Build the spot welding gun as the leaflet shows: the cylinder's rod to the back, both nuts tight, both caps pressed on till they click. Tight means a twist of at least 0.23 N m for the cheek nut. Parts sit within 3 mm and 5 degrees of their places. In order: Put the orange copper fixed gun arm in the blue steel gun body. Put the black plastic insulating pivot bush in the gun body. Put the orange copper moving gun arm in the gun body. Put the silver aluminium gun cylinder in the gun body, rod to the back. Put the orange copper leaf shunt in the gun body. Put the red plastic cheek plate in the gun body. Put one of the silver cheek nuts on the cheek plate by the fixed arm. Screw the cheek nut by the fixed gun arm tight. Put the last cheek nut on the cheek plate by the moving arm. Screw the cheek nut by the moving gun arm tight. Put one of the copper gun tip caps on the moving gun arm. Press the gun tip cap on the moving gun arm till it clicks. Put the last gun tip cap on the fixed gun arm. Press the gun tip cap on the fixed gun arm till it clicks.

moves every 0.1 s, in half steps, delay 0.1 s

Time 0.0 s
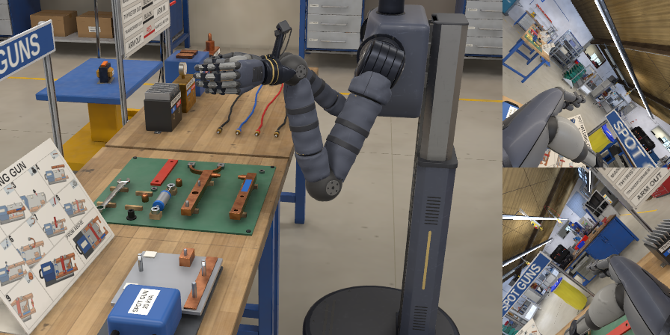C524 R475636763437501422422494563096t515488623i521606624m504606625r487607622l472604602e585689796 L472597617401496509509511599096t515512623i521394624m504394625r487393622l472396602e544680639

hold
R500494500 L500494500
R500480500e498482500 L500480500e498482500
R500466500e502464500 L500466500e502466501
R502460500e504456499 L502460500e507460502
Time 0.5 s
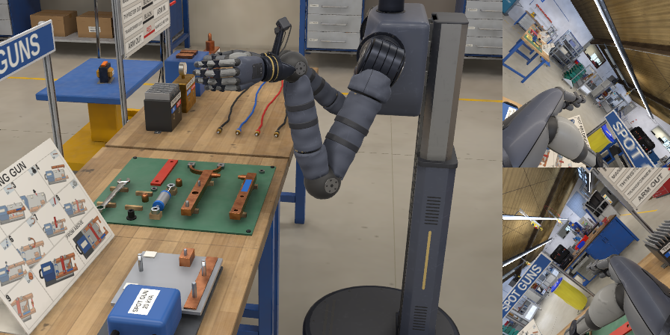C524 R475633763437501422422494563096t515488623i521606624m504606625r487607622l472604602e585688796 L472594617401496509509511599096t515512623i521394624m504394625r487393622l472396602e543678639

R502468500e504464499 L502466501e504466501
R500480500e502478500 L500480502e502480501
hold
hold
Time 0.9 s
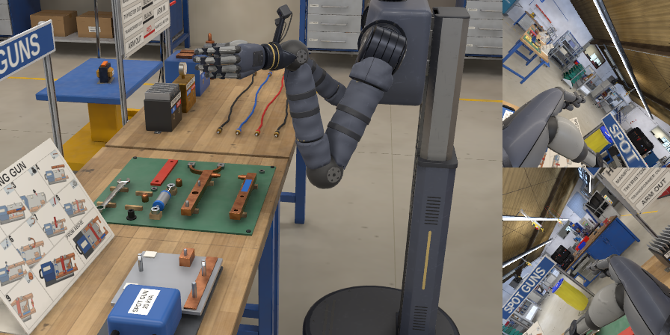C524 R475628763437501422422494563096t515488623i521606624m504606625r487607622l472604602e586680796 L472588617401496510509510599096t515512623i521394624m504394625r487393622l472396602e544671639

hold
hold
hold
B500500502
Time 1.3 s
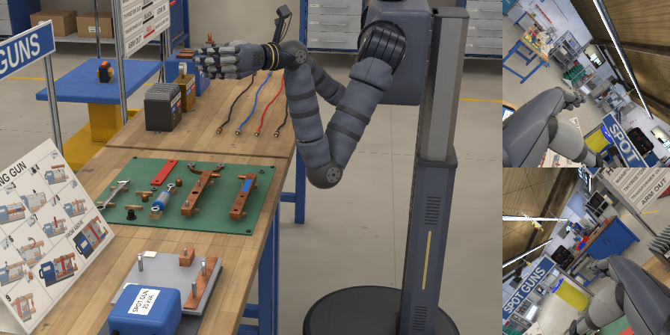C524 R475628763437501422422494563096t515488623i521606624m504606625r487607622l472604602e585680796 L472588617401496509509511599096t515512623i521394624m504394625r487393622l472396602e544671639

B500500506
B501500512
B501500518
B501500525
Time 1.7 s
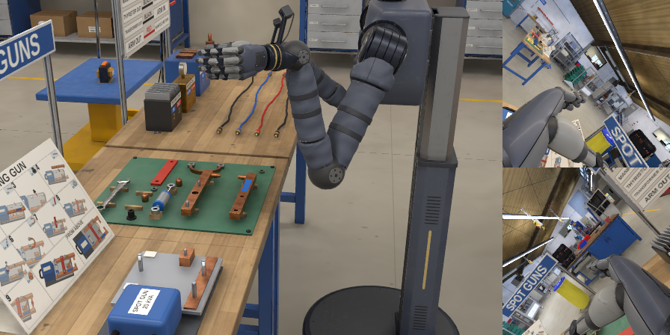C524 R473628759440501420420494560096t515488623i521606624m504606625r487607622l472604602e583680796 L475588613400496506506511599096t515512623i521394624m504394625r487393622l472396602e546671637

R500500498 L501500498 B501500531
B501500536
L501500498 B501500541
B502500546
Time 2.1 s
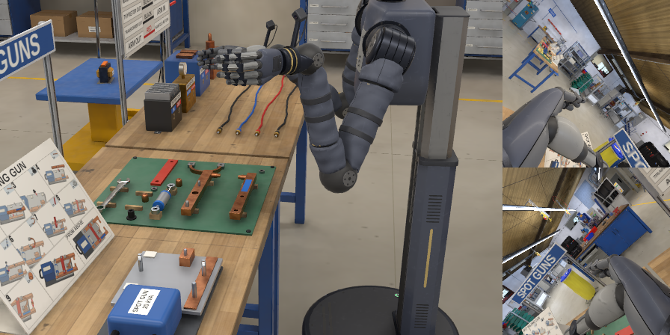C524 R470628747447501415415494553096t515488623i521606624m504606625r487607622l472604602e577680794 L485588602400496497497511599096t515512623i521394624m504394625r487393622l472396602e552671633

B502500551
R500500498 B502500556
L502500500 B502500561
B503500565
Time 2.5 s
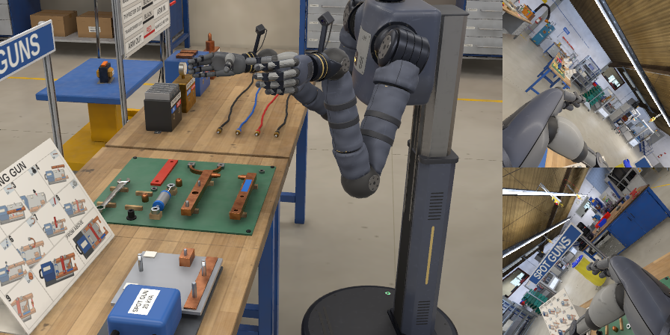C524 R466628721463501407407494537096t515488623i521606624m504606625r487607622l472604602e561680786 L507588581402497479479511597096t515512623i521394624m504394625r487393622l472396602e569671624

B503500569
B503500572
L502500500 B503500575
R502498500 B503500578
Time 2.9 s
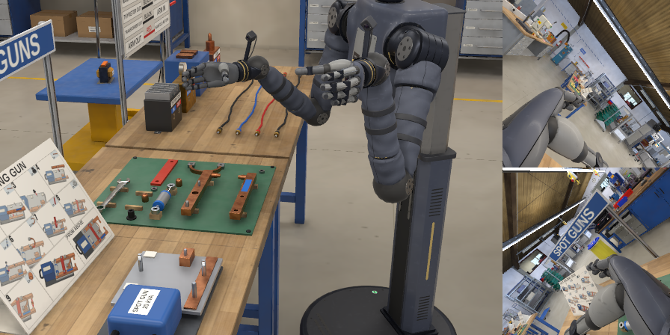C524 R466628695481501402402494519096t515488623i521606624m504606625r487607622l472604602e550680778 L533588565408497461461511592096t515512623i521394624m504394625r487393622l472396602e584671619

B503500581
B503500583
B503500584
R500500500 B503500585
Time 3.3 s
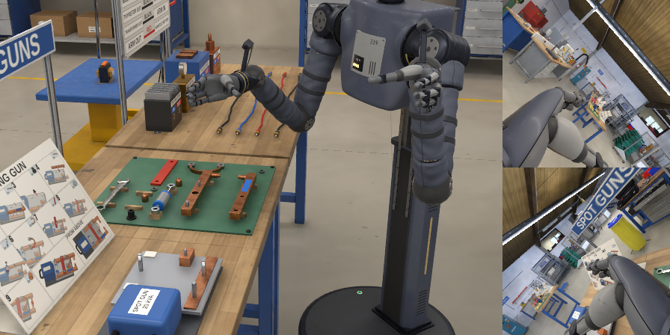C524 R475627662506501400400494494096t515488623i521606624m504606625r487607622l472604602e536680763 L572588552420497440440511579096t515512623i521394624m504394625r487393622l472396602e607671617

B504500586
B504500587
B503500587
B503500586
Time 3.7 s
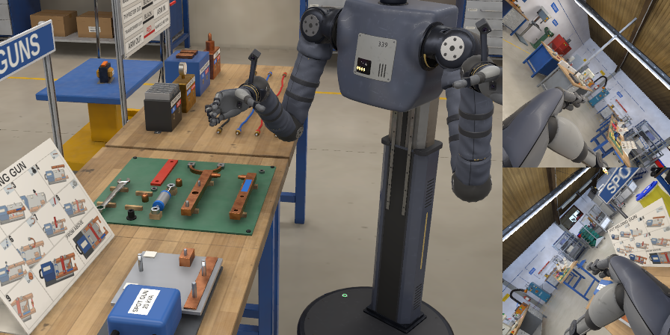C524 R495628626534501406406494466096t515488623i521606624m504606625r487607622l472604602e524680738 L620588549441497420420511559096t515512623i521394624m504394625r487393622l472396602e638671622

L502498501 B503500584
B503500583
B503500581
B504500579
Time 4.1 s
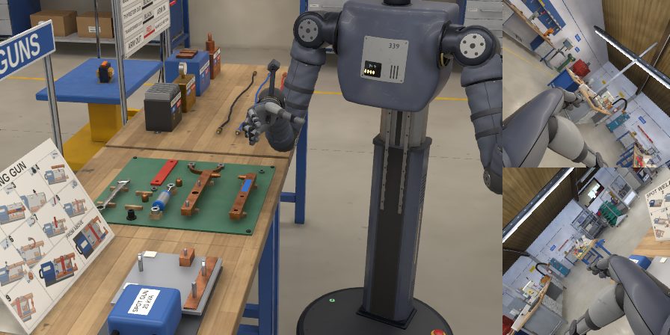C524 R517628604554501416416494446096t515488623i521606624m504606625r487607622l472604602e521680722 L655588557460497409409511540096t515512623i521394624m504394625r487393622l472396602e654671630

B504500576
B503500573
L498500500 B502500570
B502500566
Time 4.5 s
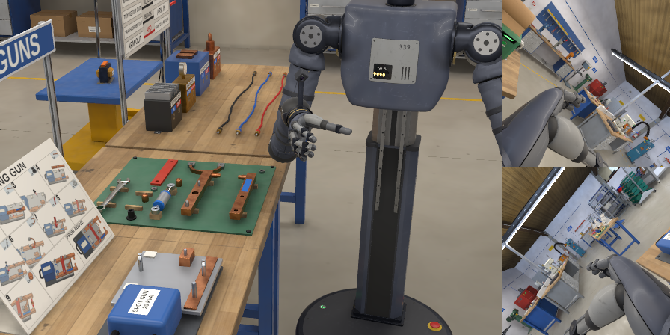C524 R547628585573501432432494427096t515488623i521606624m504606625r487607622l472604602e522680698 L693588574484497401402511516096t515512623i521394624m504394625r487393622l472396602e676671647

B503500561
R498500500 B503500556
B502500552
B502500547
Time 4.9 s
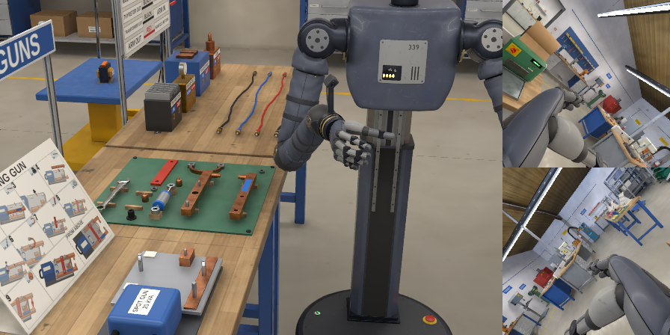C524 R570628577584501446446494416096t515488623i521606624m504606625r487607622l472604602e525680683 L716588591501497400401511498096t515512623i521394624m504394625r487393622l472396602e686671660

B502500542
R499500502 L498498500 B501500536
B501500530
L498500499 B501500524
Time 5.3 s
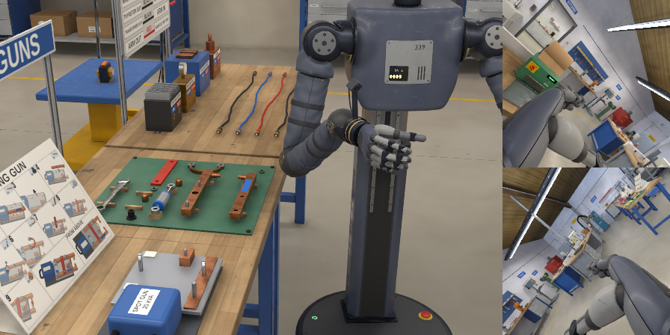C524 R584628574589501455455494411096t515488623i521606624m504606625r487607622l472604602e528680676 L727588603512497401401511488096t515512623i521394624m504394625r487393622l472396602e690671668

B501500519
R498500500 B501500513
L500500498 B501500507
B502500502
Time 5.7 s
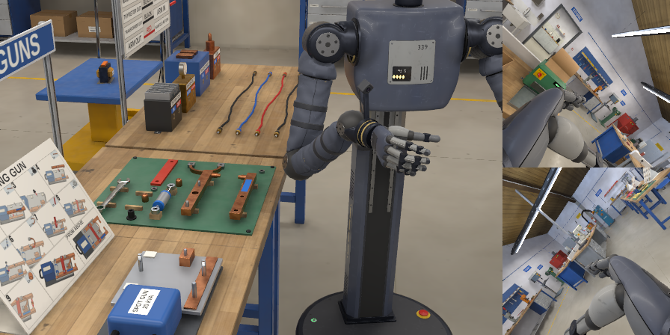C524 R591628573591501460460494409096t515488623i521606624m504606625r487607622l472604602e531680671 L733588609517497401402511483096t515512623i521394624m504394625r487393622l472396602e693671673

B509500500
R498500499 B520500499
B531500500
B540500501
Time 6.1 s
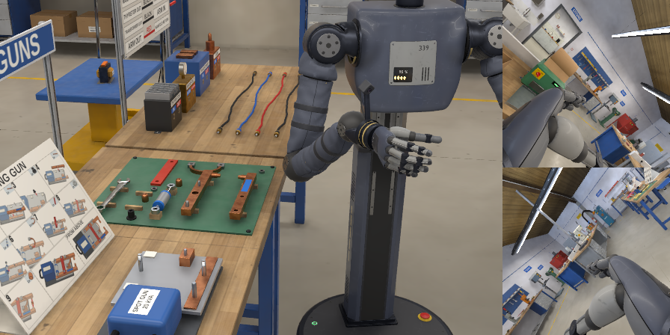C524 R591627567591501459459493409096t515488623i521606624m504606625r487607622l472604602e531680664 L733588602517496401402511483096t515512623i521394624m504394625r487393622l472396602e694671665

B548500501
L500500498 B555500501
B560500501
B564500501
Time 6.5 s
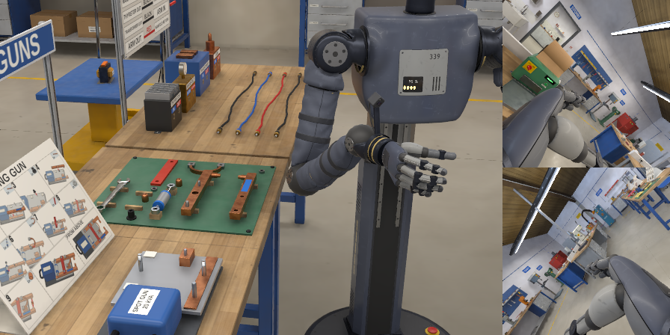C524 R593627546591501459460493409096t515488623i521606624m504606625r487607622l472604602e533680647 L735588582517496401402511483096t515512623i521394624m504394625r487393622l472396602e695671648

B567500500
B568500500
B567500500
B564500500
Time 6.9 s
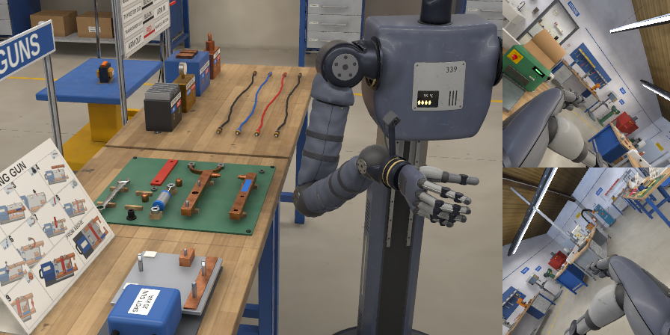C524 R597628513591501459460494409096t515488623i521606624m504606625r487607622l472604602e536680612 L738588549517497401402511483096t515512623i521394624m504394625r487393622l472396602e698671613

B559500500
B553500500
B546500500
B537500500
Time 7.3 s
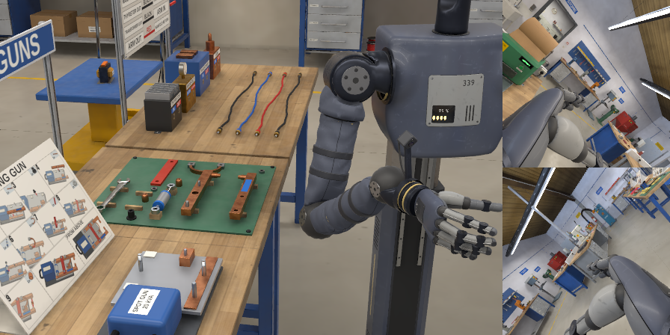C524 R599628490591501460460494409096t515488623i521606624m504606625r487607622l472604602e538680588 L740588525517497401402511483096t515512623i521394624m504394625r487393622l472396602e701671589

B527500500
B517500500
B508500499
B502500495
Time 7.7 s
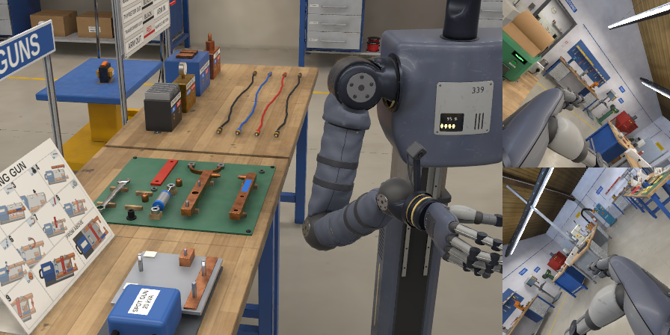C524 R600628481591501460460494409096t515488623i521606624m504606625r487607622l472604602e539680580 L741588517517497401402511483096t515512623i521394624m504394625r487393622l472396602e701671581

B502500488
B505500480
L499500494 B508500472
L498502490 B510500465
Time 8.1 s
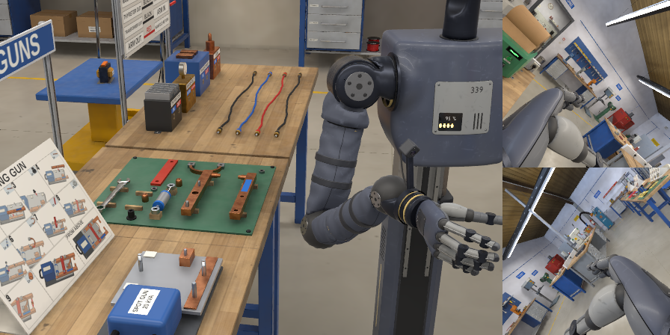C524 R594627481590501456456493410096t515488623i521606624m504606625r487607622l472604602e538680581 L737588511513496401401510487096t515512623i521394624m504394625r487393622l472396602e700671577

R498500499 B512500458
B514500451
B515499445
R498502499 L498500499 B517499439
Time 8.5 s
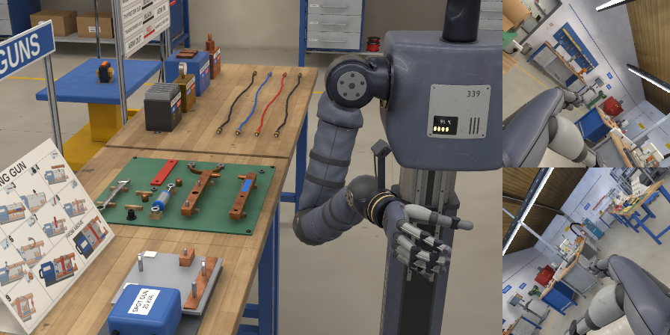C524 R573627479582501442443493418096t515488623i521606624m504606625r487607622l472604602e532680587 L719588486497496400401511502096t515512623i521394624m504394625r487393622l472396602e692671556

B519499435
B520499430
R498500500 L498498499 B521499425
B522498422
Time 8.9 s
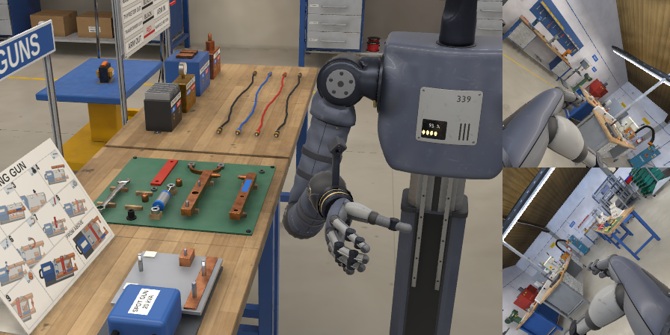C524 R543628480568501427427494432096t515488623i521606624m504606625r487607622l472604602e526680595 L688588457476496403403510523096t515512623i521394624m504394625r487393622l472396602e676671531

B523498419
B524498418
R498500500 L498500500 B524498418
B524498417
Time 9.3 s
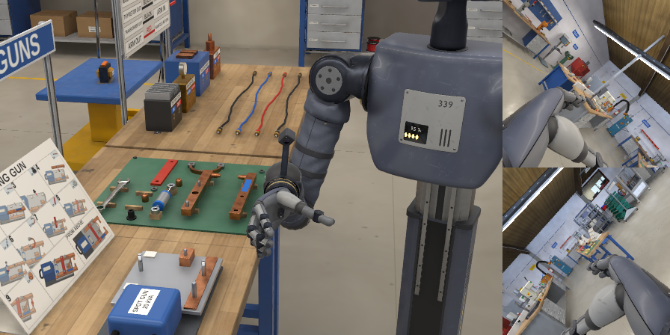C524 R510628491548501412412494452096t515488623i521606624m504606625r487607622l472604602e522680606 L644588432453497412412511546096t515512623i521394624m504394625r487393622l472396602e651671507

B524498418
B523498419
B522498421
B522498423
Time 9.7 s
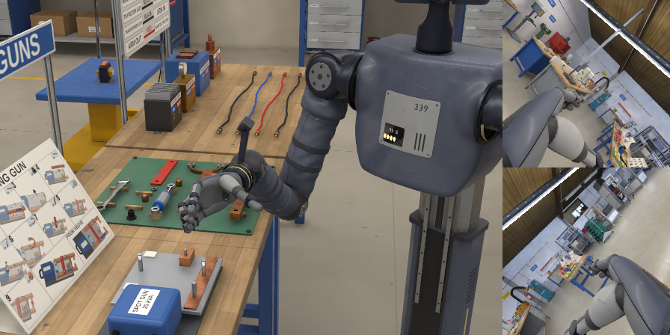C524 R484628506527501404404494472096t515488623i521606624m504606625r487607622l472604602e521680615 L602588420435497424424511564096t515512623i521394624m504394625r487393622l472396602e629671493

B521498427
B520498431
B519498436
B517499442
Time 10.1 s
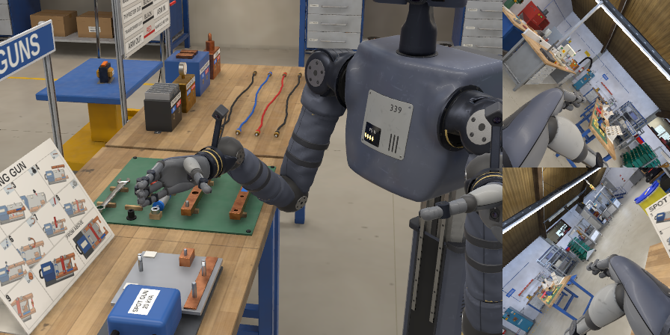C524 R460628530503501400400494497096t515488623i521606624m504606625r487607622l472604602e522680628 L553588418419497442442511581096t515512623i521394624m504394625r487393622l472396602e593671481

L502500501 B515499448
R504498499 B513499453
L504498501 B511499459
B509499467
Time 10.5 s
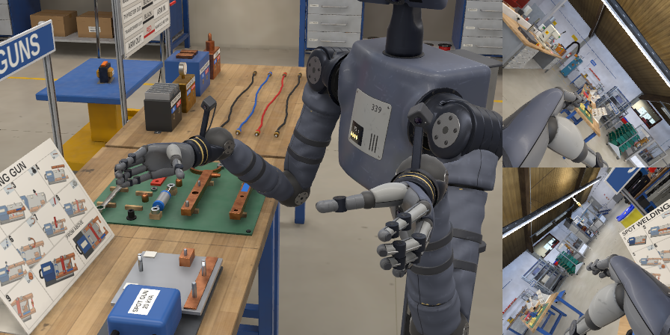C524 R449628545490501400401494509096t515488623i521606624m504606625r487607622l472604602e523680633 L527588421412497453453511588096t515512623i521394624m504394625r487393622l472396602e578671479

L504500499 B507499474
R501500498 L504500499 B505499482
B503499490
L504500499
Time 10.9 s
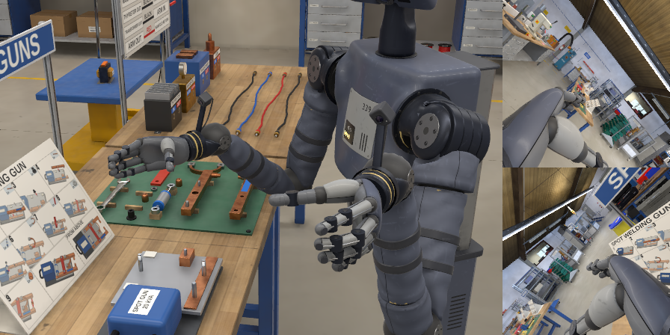C524 R445628553484501401402494516096t515488623i521606624m504606625r487607622l472604602e525680636 L514588424409497459459511591096t515512623i521394624m504394625r487393622l472396602e567671479

L504500499
R502498500
hold
hold
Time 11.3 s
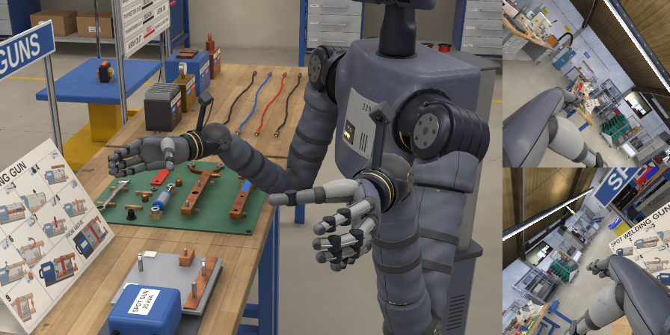C524 R445627553483501401402494517096t515488623i521606624m504606625r487607622l472604602e525680636 L514588424409496459459511591096t515512623i521394624m504394625r487393622l472396602e566671479

hold
R500500500
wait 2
R501490514503500503500t500507501i500493501m500492500r500493500l500495503 B500500500
R501480531505500505500t500512501i500488501m500488500r500488500l500491505
